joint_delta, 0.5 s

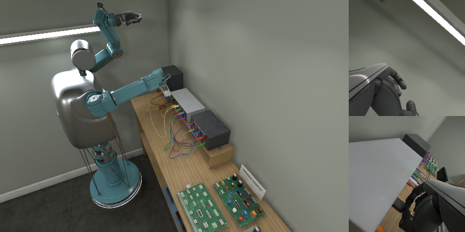R joints 108 9 -114 70 92 -103 160, 547 -146 975, 9 5 -99, -19 -98 -7, 0, tips 17 40 106, 21 56 108, 7 44 68. L joints 117 -8 -32 91 42 -87 118, 385 -146 1546, 15 -97 -17, -98 -13 -13, 18, tips 17 -24 107, 17 -70 108, 7 -43 74. Torso joints 305. Base. Camera -25 -1127 1743, 41 66 -62, 83 -56 -4

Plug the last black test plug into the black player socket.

R491486498446489505461500t503511493i501489493m500500499 L497500499494500506496500t500500500i500500500m500500499 B500500500
